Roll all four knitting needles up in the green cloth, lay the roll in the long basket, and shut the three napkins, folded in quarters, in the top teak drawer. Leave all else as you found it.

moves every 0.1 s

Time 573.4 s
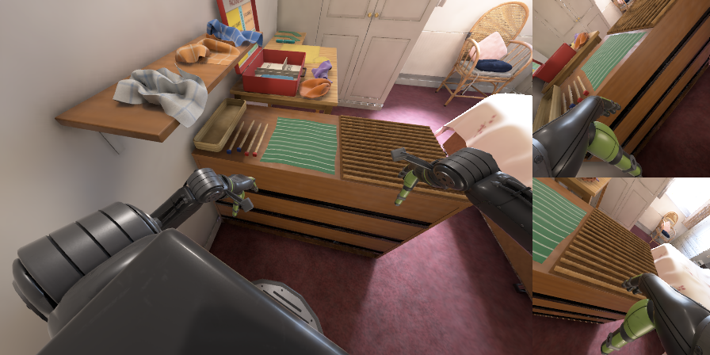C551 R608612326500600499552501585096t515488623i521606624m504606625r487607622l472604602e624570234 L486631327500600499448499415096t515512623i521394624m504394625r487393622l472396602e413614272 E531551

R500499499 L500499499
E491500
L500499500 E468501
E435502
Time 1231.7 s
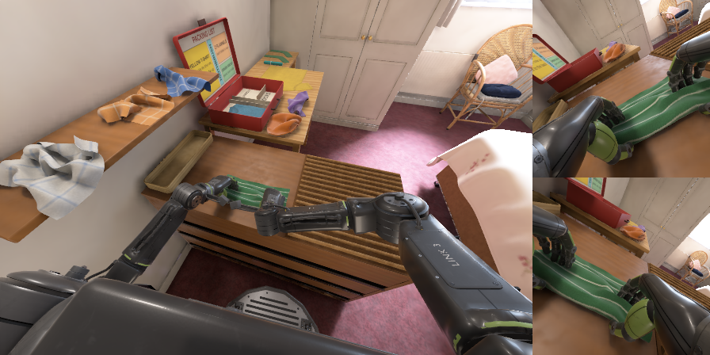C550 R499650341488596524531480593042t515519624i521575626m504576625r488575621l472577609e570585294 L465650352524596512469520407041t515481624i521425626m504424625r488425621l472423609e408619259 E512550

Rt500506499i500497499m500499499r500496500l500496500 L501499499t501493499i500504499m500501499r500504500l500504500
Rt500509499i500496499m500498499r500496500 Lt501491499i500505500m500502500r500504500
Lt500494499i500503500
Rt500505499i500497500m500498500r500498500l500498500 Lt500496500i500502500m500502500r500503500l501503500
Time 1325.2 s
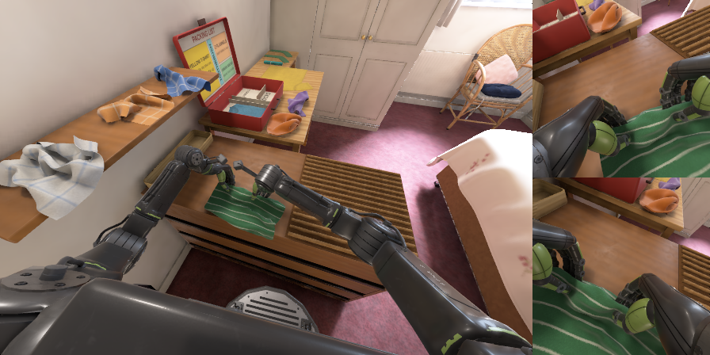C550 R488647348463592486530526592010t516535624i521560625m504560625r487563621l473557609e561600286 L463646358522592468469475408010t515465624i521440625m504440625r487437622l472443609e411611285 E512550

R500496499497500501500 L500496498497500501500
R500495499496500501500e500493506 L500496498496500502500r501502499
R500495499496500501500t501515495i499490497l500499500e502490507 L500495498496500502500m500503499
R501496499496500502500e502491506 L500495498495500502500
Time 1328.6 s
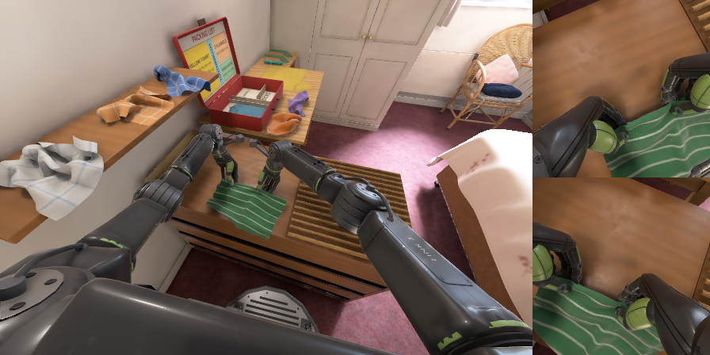C550 R490649355451571450524567571000t515544622i521556625m504555624r487563621l473554609e548581297 L464648364508569428478431431000t515458622i520445624m504445625r488438621l472446609e432596310 E512550

R500497496t501498501i500499499m500503501r500499501l499505500 L500497497501500499500t500504501i500498500m500497500l500495501
R500496495t500488502i500506500m500508501r500501501l498510500 L500496496t500510502i500493501m500493501r500498501l500490500
R501496496501499500500t500485502i500508500m500509501r500502500l500509500 L500496496t500512502i500491501m500492501r500497501
R501496497502499500500r500502500l500507500 L500496498501501500500l500493500
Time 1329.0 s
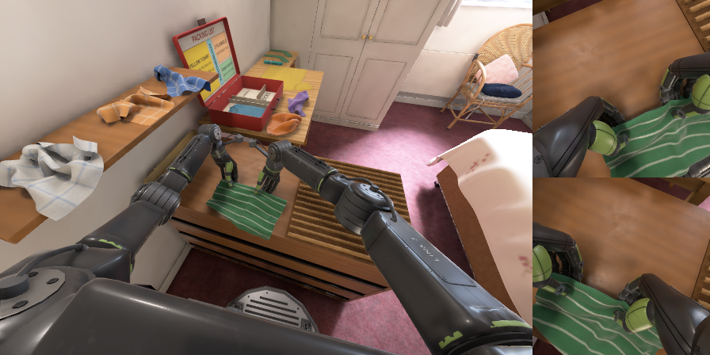C550 R490648354451571450524566571008t515537623i521559625m504560625r487563622l472561609e550582297 L464648363509569428477431431010t515465624i521440625m504440625r488437622l472438609e431597309 E512550

R501497499503500499500t500493501i500505501m500504501r500503500l501505500 L501496500502500499500t500505500i500496500m500496500r500497500l500495500
R501497501503500499500t500496500i500504500m500504500r500503500l500505500 L501496501504500499500t500504500i500497500m500497500r500497500l500495500
R501496502505500499500i500502500 L502496503506500498500
R502496503507500498500t500497500i500502500m500503500r500503500l500503500e508496502 L502496504507500498500t500503500i500497500m500497500r500498500l500497500
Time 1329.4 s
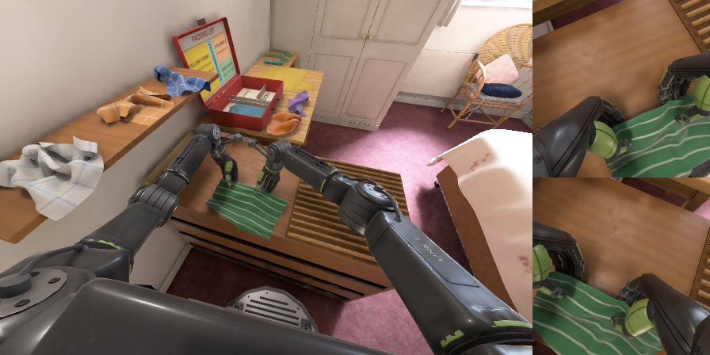C550 R490647354452574453524563574024t515527624i521566625m504566625r487567621l472569609e553582297 L464646364510572431476435428023t515472624i521434625m504434625r488433622l472431609e429598308 E512550

R502496503508500497500r500502500 L502496503508500498500
R502496501508500497500t500497500i500504500m500503500r500503500l500503500 L501496502508500498500t500504500i500497500m500496500r500496500l500497500
R501495499508500498500i500503500l500503500 L501495500508500497500t500503500
R501493498509500498500t500496500i500504500m500504500r500504500l500504500 L500493498509500497500t500504500i500496500m500496500r500496500l500496500
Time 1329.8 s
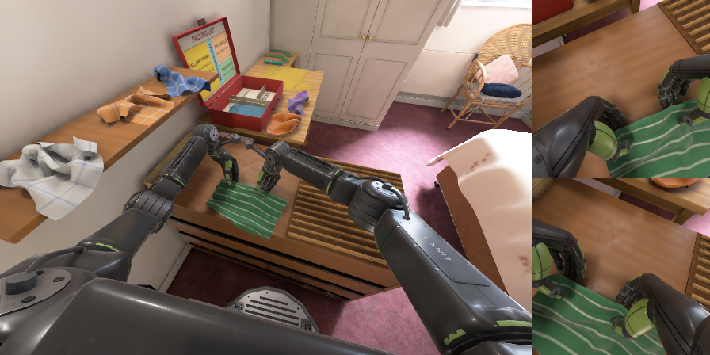C550 R491646356456582463527551582031t515524624i521570625m504570625r487570621l473572609e558580297 L465645366513580441473446420031t515476624i521430625m504430625r488429622l472428609e425601304 E512550

R499491497509500497500 L500491497510500497500
R499490496509500497500t500495500i500504500m500504500r500504500l500504500 L500490496511500496500t500504500i500496500m500496500r500496500l500496500
R500490496510500497500r500503500 L499490496511500496500
R501490497510500497500t500496500i500504500m500504500r500504500l500504500 L499491496511500496500t500505500i500496500m500496500r500496500l500496500
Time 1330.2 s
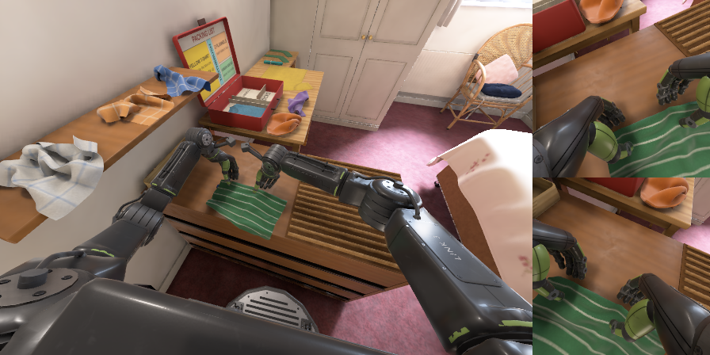C550 R491643356460588476529537588040t515519624i521574625m504574625r487575622l473577609e563579297 L465642365517588455471461413040t515480624i521426626m504425625r488425622l472423609e419605298 E512550

R500492496510500497500 L500492496512500496500
R499495496511500497500t500497500i500503500m500503500r500503500l500503500 L500495495512500496500t500503500i500497500m500497500r500497500l500496500
R499498494511500496500 L498498494512500496500
R498500491512500496500t500497500i500503500m500503500r500503500l500503500e503499500 L498499492513500495500t500502500i500497500m500498500r500497500l501497500
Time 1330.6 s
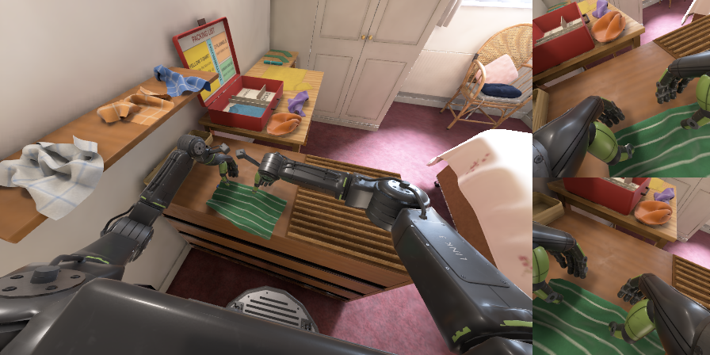C550 R490641355465593491531521593047t515516624i521578625m504578625r487578622l473581609e566579297 L464640364523593472469479407047t515484624i521422626m504422626r488421622l472419609e413609290 E512550

R497501488513500495500i500502500l500502500 L498501488514500495500i500498500
R496501487514500495500t500497500i500502500m500502500r500503500l500502500 L496502486515500495500t501503500i500498500m500498500r500498500l500498500
R496503485514500496500 L496502486515500495500
R496503486513499496500t500498500i500502500m500502500r500502500l500502500 L497502486513500496500t500503500i500498500m500497500r500498500l500498500
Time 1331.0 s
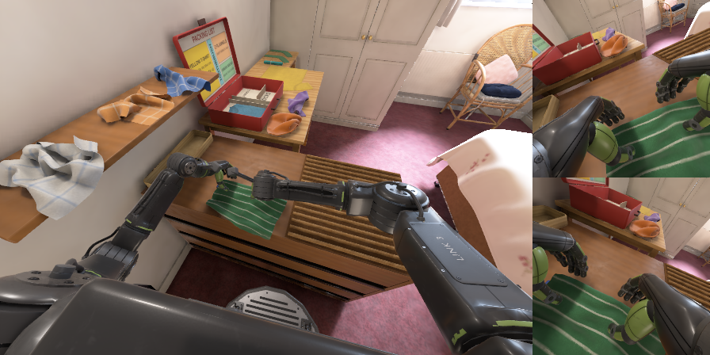C550 R489642351471595511532499595053t514513624i521580625m504581625r487582621l473583609e567581296 L463641360530595493468503405052t515487624i521420626m504420626r488419622l472416609e407614275 E512550

R497502489510500497500i500502500 L497502488511500497500
R497502491508500498500 L498501491508500497500
R499501494 L499500495504500498500i500499500
hold
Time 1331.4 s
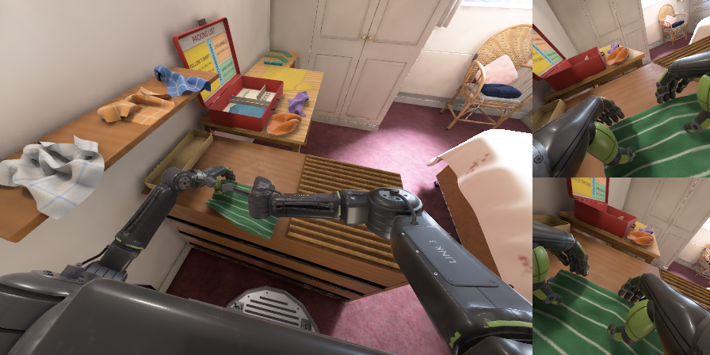C550 R488643348475594522531486594055t514512624i521582625m504582625r487583621l473585609e566583296 L462642357534594504469515406056t515489624i521418625m504417625r488418622l472415609e405615266 E512550

hold
hold
hold
hold
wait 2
